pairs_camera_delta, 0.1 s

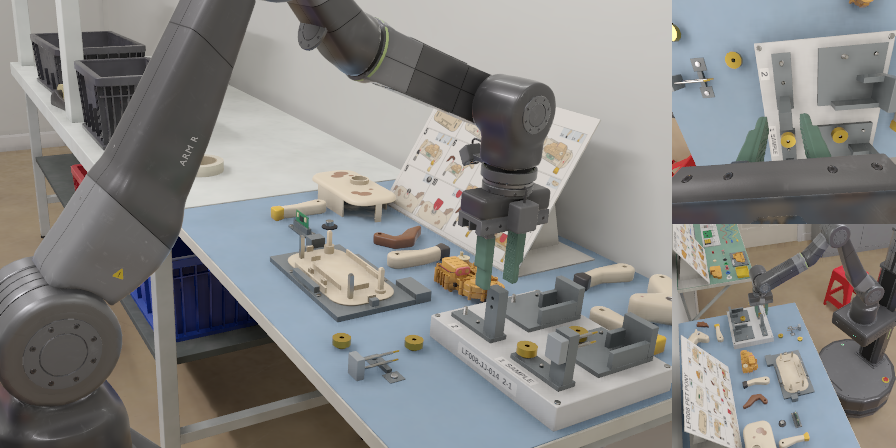R 213 69 1016, -3 93 36, 88 -15 46, 36. Base. Camera 545, 3 -93 -36

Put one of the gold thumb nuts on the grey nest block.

position x=-9 y=-22 z=-5 rotation rx=+0.0 ry=-1.4 rz=-0.5 grip=+4 | base forward=+0 left=+0 turn_left=+0.0
